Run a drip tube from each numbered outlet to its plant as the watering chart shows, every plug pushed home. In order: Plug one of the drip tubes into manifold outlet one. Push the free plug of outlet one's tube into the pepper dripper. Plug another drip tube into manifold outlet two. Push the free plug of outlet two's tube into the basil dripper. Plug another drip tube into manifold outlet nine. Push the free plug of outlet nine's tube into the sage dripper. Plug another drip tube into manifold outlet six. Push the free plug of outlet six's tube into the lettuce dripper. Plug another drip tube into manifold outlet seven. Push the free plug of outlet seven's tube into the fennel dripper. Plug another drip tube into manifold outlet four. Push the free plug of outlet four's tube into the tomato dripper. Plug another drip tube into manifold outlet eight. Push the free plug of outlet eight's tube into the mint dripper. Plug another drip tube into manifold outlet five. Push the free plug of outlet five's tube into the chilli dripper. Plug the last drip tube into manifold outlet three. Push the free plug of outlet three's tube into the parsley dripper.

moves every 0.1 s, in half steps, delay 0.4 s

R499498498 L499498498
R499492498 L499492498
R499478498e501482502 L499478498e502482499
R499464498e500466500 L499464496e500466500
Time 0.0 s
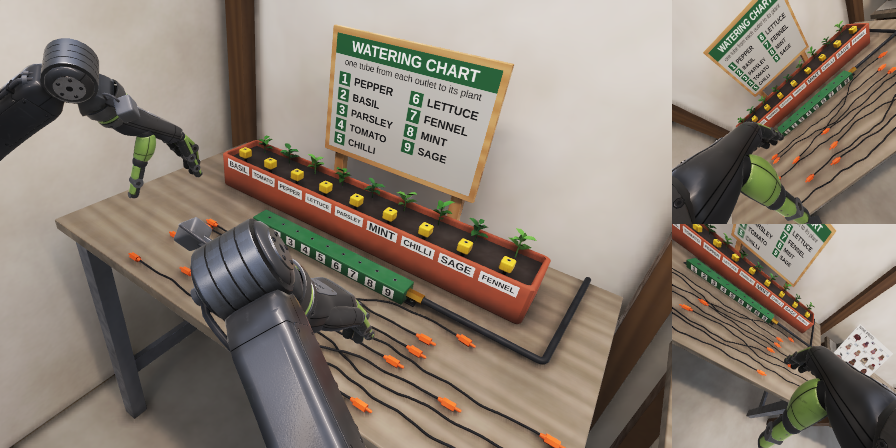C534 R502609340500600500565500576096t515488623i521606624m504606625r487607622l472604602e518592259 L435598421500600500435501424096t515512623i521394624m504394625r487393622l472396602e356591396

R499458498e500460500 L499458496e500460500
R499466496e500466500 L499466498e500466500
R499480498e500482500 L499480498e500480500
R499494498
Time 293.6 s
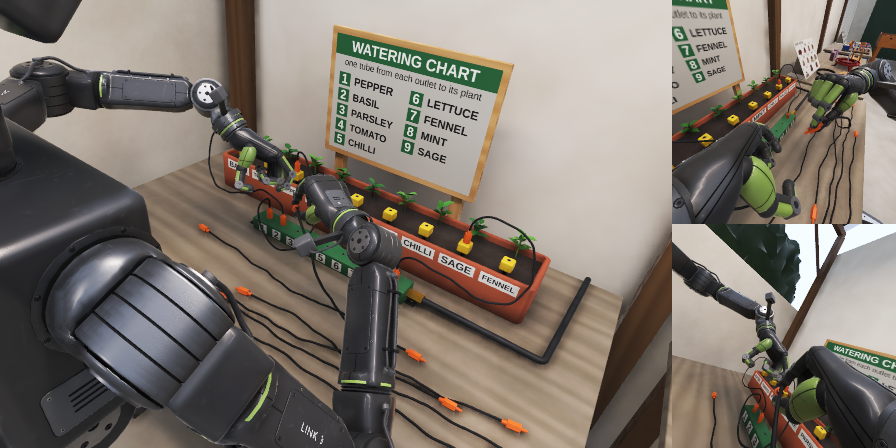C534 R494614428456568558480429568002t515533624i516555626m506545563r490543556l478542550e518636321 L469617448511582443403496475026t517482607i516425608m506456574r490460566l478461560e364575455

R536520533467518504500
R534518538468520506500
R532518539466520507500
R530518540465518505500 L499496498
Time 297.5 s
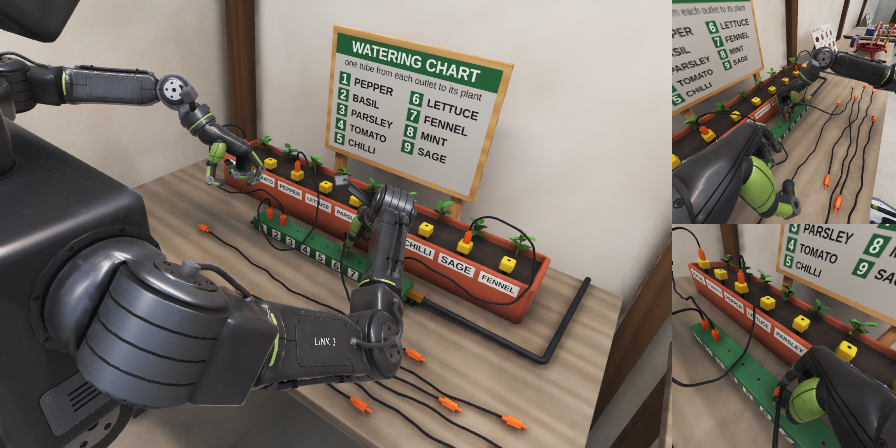C534 R519652453460591505525506597002t515533624i516555625m506545563r490543556l478542550e520621354 L458619453512585449406494468026t517482607i516425608m506456574r490460566l478461560e357574453

R500510494t503524491i505477489
R500516494t504529488i506472486
R499522492t504530487i506472485
R498528490
R498530490i506472485
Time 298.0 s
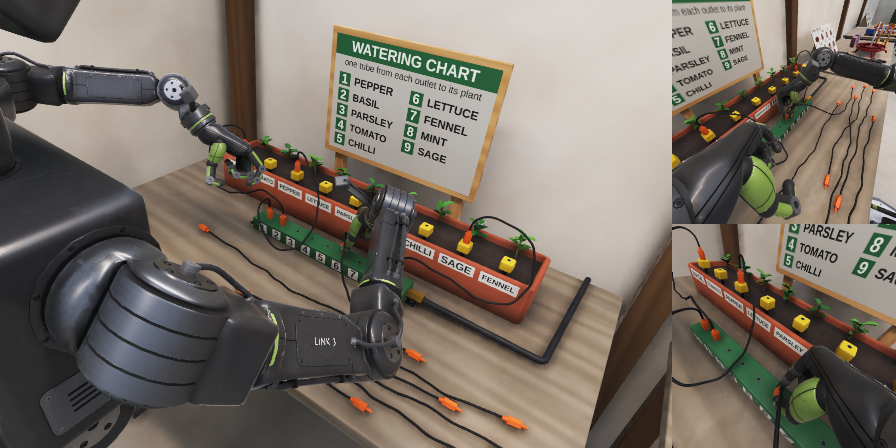C534 R519652453460591505525506597002t515533624i516555625m506545563r490543556l478542550e520621354 L458619453512585449406494468026t517482607i516425608m506456574r490460566l478461560e357574453

R499528492
R499518492
R499512492
R500506494
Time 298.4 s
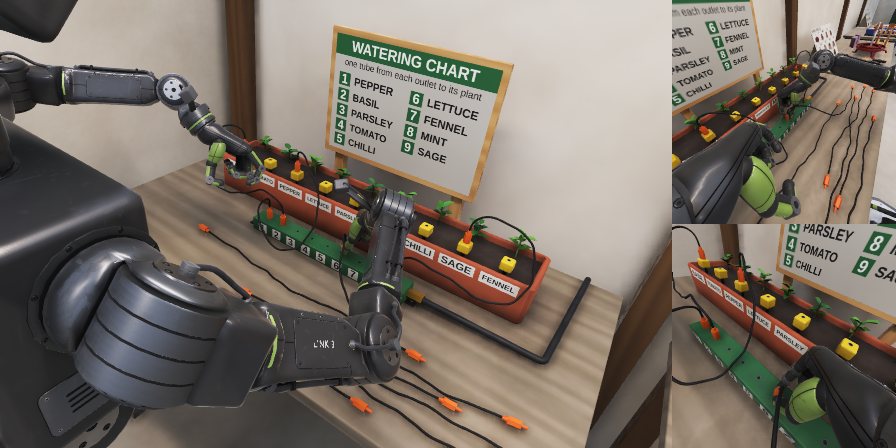C534 R519654453460591506525505597001t515534624i516555625m506545563r490543556l478542550e520622353 L458619453512585449406494468026t517482607i516425608m506456574r490460566l478461560e357574453

R500500496
R500498496
hold
hold
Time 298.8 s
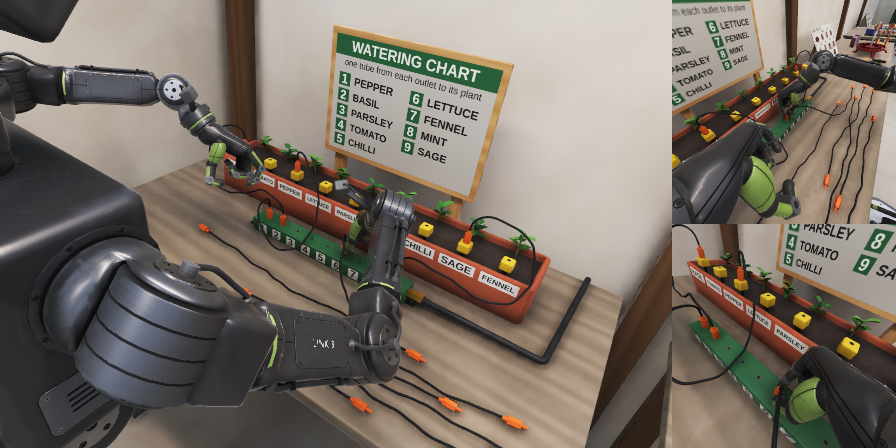C534 R519654453459591505525506597001t515534624i516555625m506545563r490543556l478542550e520621353 L458619453512585449406494468026t517482607i516425608m506456574r490460566l478461560e357574453

R500498496t503527489i505473487
R500494496t503525490i505475488
Rt502524491i504476489
R500494496t502522492i504477490
hold
Rt502521493i503477490
Rt503520493i504478490
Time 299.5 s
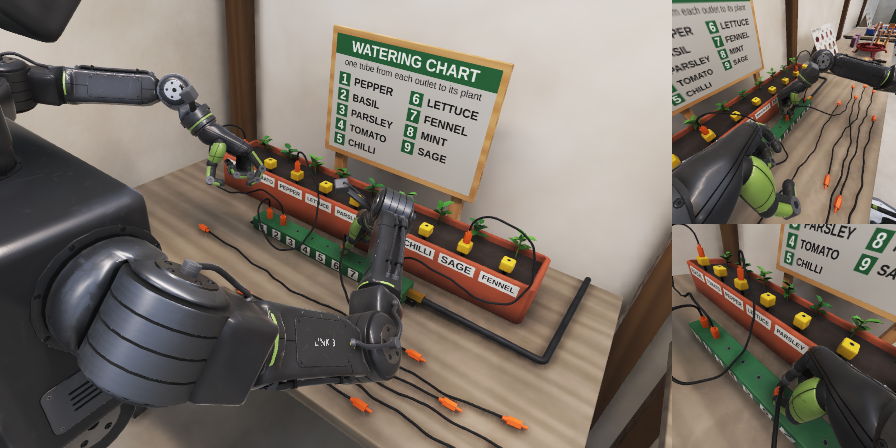C534 R519653453460591504525507596001t515534624i516556626m506545563r490543556l478542550e520621353 L458619453512585449406494468026t517482607i516425608m506456574r490460566l478461560e357574452

hold
Rt503515495i503483493
Rt501505498i502494498
R499496498t500499500i501501500
R499496498t499497500i499503500
Rt500495500i499505500
